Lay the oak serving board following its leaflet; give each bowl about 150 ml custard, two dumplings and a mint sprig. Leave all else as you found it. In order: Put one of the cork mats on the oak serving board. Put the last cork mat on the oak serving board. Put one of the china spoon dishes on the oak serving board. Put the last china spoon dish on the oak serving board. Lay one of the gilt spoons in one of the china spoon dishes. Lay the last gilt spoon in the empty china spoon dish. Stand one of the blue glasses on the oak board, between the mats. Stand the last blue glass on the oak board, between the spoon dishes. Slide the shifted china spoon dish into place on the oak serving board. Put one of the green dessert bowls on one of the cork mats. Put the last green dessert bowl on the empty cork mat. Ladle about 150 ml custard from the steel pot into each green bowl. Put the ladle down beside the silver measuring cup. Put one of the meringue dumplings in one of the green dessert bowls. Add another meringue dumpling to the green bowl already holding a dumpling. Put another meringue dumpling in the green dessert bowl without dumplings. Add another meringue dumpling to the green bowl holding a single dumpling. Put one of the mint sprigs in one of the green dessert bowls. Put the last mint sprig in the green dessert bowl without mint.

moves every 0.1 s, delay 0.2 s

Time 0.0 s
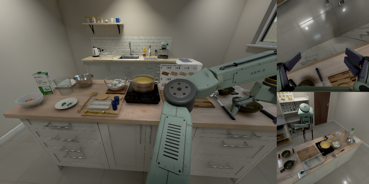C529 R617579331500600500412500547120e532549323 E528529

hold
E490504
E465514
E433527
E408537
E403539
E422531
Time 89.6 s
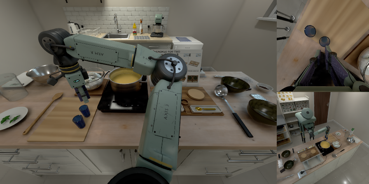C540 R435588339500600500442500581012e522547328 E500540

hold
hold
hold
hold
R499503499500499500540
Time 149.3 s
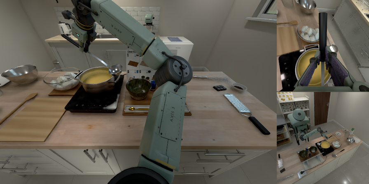C540 R424543391451572550545471585012e520549329 E500540

R478498512501509504500e477498503
R485503507501505502500e482507506
R489508503501502500500e488511507
R492518499503501498500e499512505
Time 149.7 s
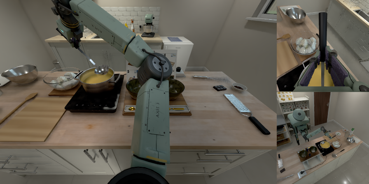C540 R413542397454568557560476576012e509549331 E500540

R494528495505501496500e505511504
R495535493506500494500
R495536493506499494500
R495535494506500494500
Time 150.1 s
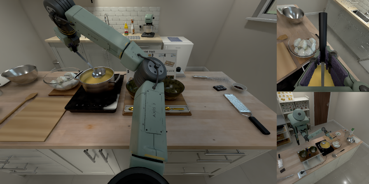C540 R409550396457566562561470574012e511554333 E500540

R496532495505500495500
R497526495504500495500
R498520496503500496500
R498512498502500498500
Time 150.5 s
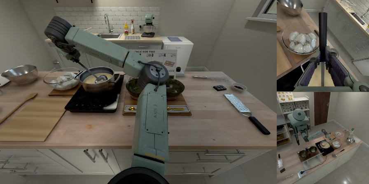C540 R407565394462564567558459571012e513558334 E500540

R499507499
R499503499
hold
hold
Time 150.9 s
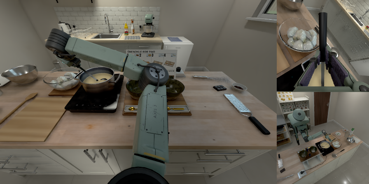C540 R407569393464563569557456570012e513559334 E500540

hold
R504497504496500503500
R507494508492500507500
R510493511489500509500
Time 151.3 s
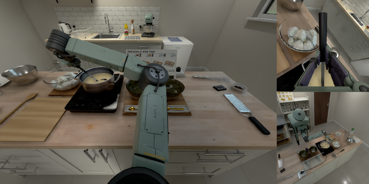C540 R406569393464563568557457570012e513559334 E500540

R509494511490500508500
R506493507494500505500
R502491502
R500488499
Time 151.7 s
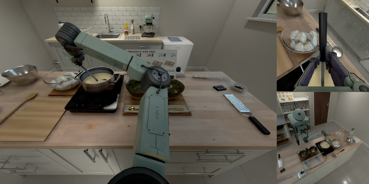C540 R410567398456567559561474575012e515562334 E500540

R499485500
R500482500
R500481500
R500481499
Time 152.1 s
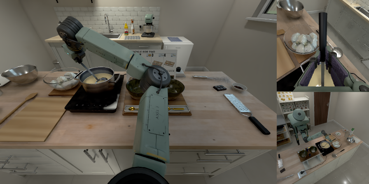C540 R410562398455567559561475575012e514559334 E500540

R500484499
R500488500
R500490500
R500492500
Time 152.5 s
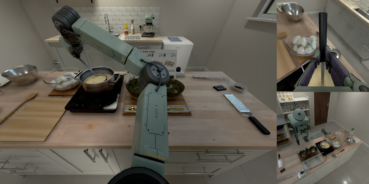C540 R410555398455567559561475575012e512556333 E500540

R501493500499500499500
R502495501498500501500
R503494503496500503500
R506494507493500505500
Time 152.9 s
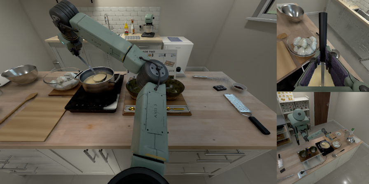C540 R410552398456568559561475575012e511554333 E500540

R508493510490500507500
R509493511490500508500
R508494509491500507500
R506495506493500505500
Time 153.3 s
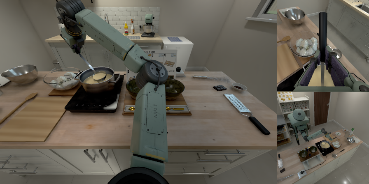C540 R413549401449569551563489577012e511556333 E500540

R503497504495500503500
hold
hold
hold
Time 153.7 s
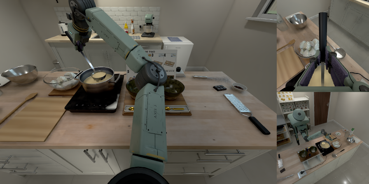C540 R415548403444570545563500578012e510557334 E500540

hold
hold
hold
hold
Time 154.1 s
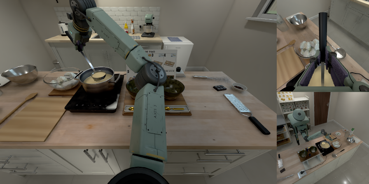C540 R415548403444570545563500578012e510557334 E500540

hold
hold
hold
R501498500
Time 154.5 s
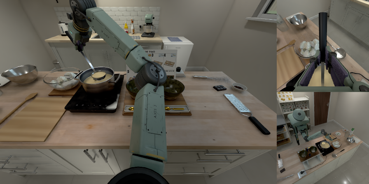C540 R415548403444570545563500578012e510557334 E500540

R501490500
R501481499
R502479499
R505483500
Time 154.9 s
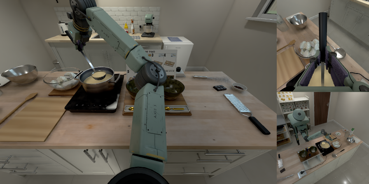C540 R415545403444570545563500578012e509554333 E500540

R512489501
R521493501500502500500
R532498502500504500500
R541502504499504499500e529509497
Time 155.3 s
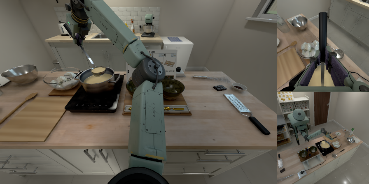C540 R418539404445570545563500577012e510552332 E500540

R548505505499505499500
R551508505499506499500
R552510505499506499500
R552512506499506499500
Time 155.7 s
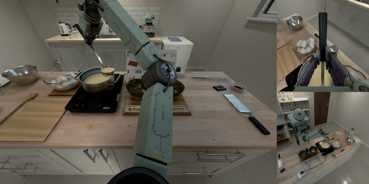C540 R436541405448569550569500573012e525556330 E500540

R551515506499506500500
R552517506499506500500
R550518505499506499500e531520489
R546517504499506499500e527518489
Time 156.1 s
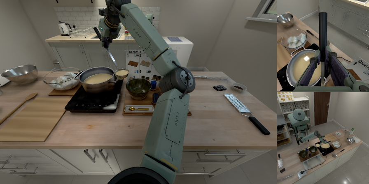C540 R457546407452569554575500566012e540561326 E500540

R540516504499505499500
R533513503499504499500
R525512502499503499500
R517511501
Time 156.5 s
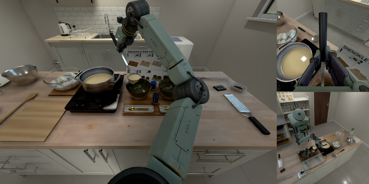C540 R475553409457570557580500561012e550568322 E500540

R508508499501501499500
R502505497502501497500
R496502493505500495500
R493500490507500493500
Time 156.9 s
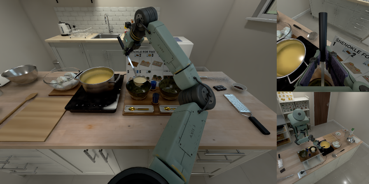C540 R481557409458569559581499559012e553571319 E500540

R492500489508500492500
R491499489508500492500
R491500489508499493500
R492501490508500493500
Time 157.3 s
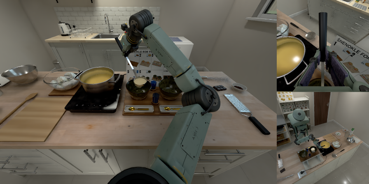C540 R478558406465566566580485558012e556570317 E500540

R493502490508500493500
R492502490508500493500
R492503489508500492500
R492504489508500492500
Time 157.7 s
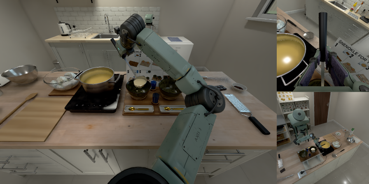C540 R475558401471560575578470555012e558570315 E500540

R491504489508500492500
R491504489508500492500
R491504489509500492500
R491504489510500492500
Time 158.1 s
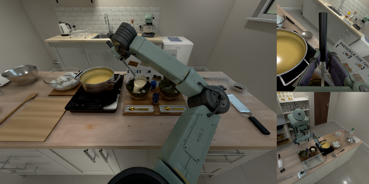C540 R471560397477553582574455550012e559568314 E500540

R490505488510500491500
R490505487510500490500
R490507487511500490500
R490508487512500490500
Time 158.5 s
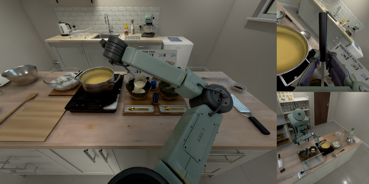C540 R467562392483543589568440542012e559566313 E500540

R490510487513500490500
R490510487512500490500
R491510489511500490500
R493508491509500492500
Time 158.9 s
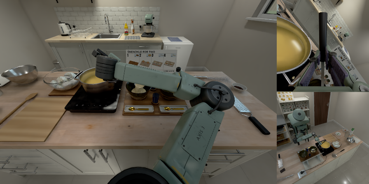C540 R463566387488529595558424530012e558564313 E500540

R495506494507500494500
R497504496504500496500
R498502498502500498500
R499501499501500499500
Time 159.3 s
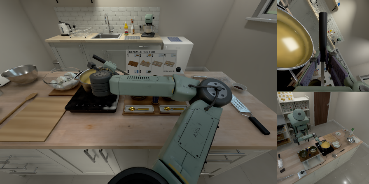C540 R461569384490518598550416520012e556562315 E500540

hold
hold
hold
hold
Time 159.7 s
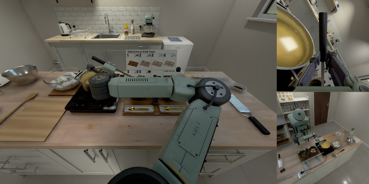C540 R460569383490517598549415519012e556562315 E500540

hold
hold
hold
R500500500501500499500
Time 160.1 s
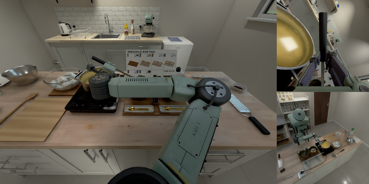C540 R460569383490517598549415519012e556562315 E500540

hold
R501497502498500501500
R504493505493500505500
R508490509489500508500
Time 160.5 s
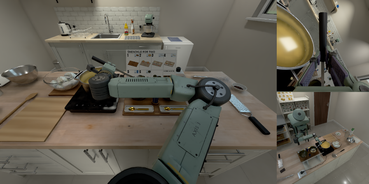C540 R460569384490516598549415519012e556562315 E500540

R511488512487500510500
R512487515486500512500
R513488516485500513500
R514489517485500512500
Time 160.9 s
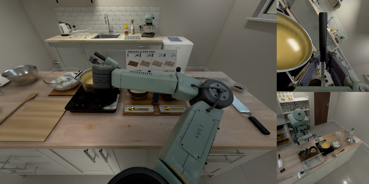C540 R464565388488531594559426532012e559564313 E500540

R514491517485500512500
R514492517485500512500
R514492517485500512500
R514492517486500512500
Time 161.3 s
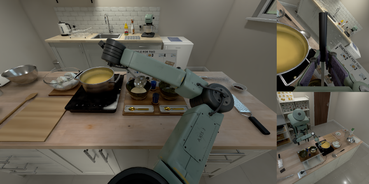C540 R469561395481548585571447546012e559567313 E500540

R515493518485500512500
R513495517486500511500
R512496515487500511500
R509496511490500508500
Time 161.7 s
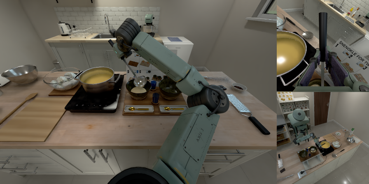C540 R475558402471561573578471555012e557569316 E500540

R503493506495500504500
R493489502498500501500
R482486499500499499500
R469482497500497498500
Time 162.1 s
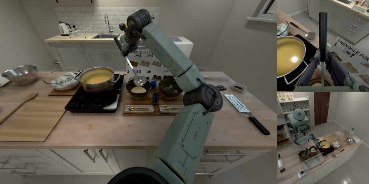C540 R478556406464566566580486558012e555568318 E500540

R457481495501495498500
R448479493501494498500e466482516
R445481492502494498500
R444483492502494497500
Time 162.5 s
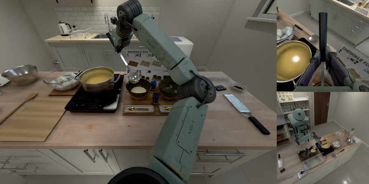C540 R464549405462567564577484562012e544560323 E500540

R445485492502493497500
R444488492501493497500
R443492492501493498500
R445495492502494498500
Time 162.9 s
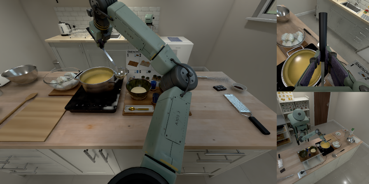C540 R441542402459567562570480569012e528552328 E500540

R448498493502495498500
R458501495501496498500
R467504496501496499500
R479509497501498499500
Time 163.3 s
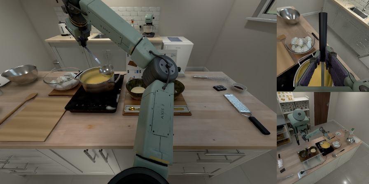C540 R418541399456568559563477574012e512548330 E500540

R488514497502499498500e495508504
R492521495504500497500
R493531493507500495500
R494536492508500493500
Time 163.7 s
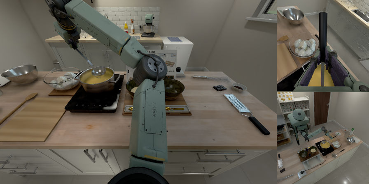C540 R410545397456567560561473575012e509551332 E500540

R494537491507500492500
R495534492507500493500
R495531493506500494500
R496525495505500495500
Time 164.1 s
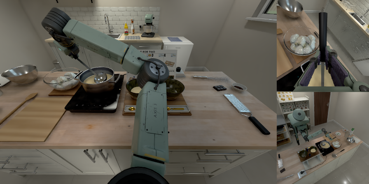C540 R407560394462564567558460571012e512554333 E500540

R497517496503500497500
R498511497502500498500
R499507499
hold
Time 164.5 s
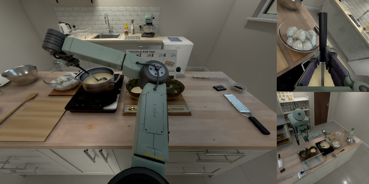C540 R406569392466561571555452568012e512556333 E500540

R500501499
R502499501499500502500
R504496505495500505500
R506495508492500507500
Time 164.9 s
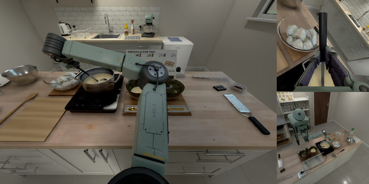C540 R406570392467561572555451568012e513556333 E500540

R507494509491500508500
R508494509491500508500
R508494510491500508500
R507494508493500506500
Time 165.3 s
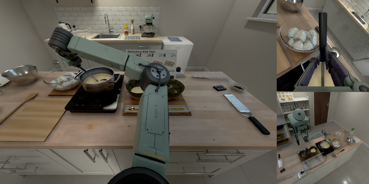C540 R408568395460565565559464572012e515559334 E500540

R503493504
R500490500499500501500
R499486499
R500483500
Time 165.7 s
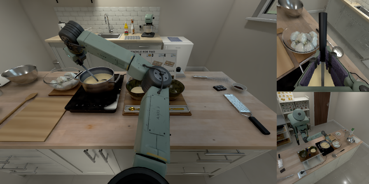C540 R410566398456567559561475575012e516560334 E500540

R500481500
R500481500500500499500
R501483499
R501486499
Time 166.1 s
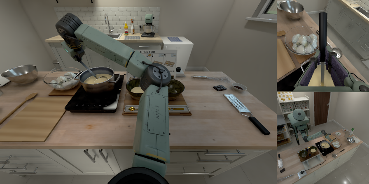C540 R410559398455567559561475575012e514557333 E500540

R500488500
R500491500
R500493500
R501494501499500500500
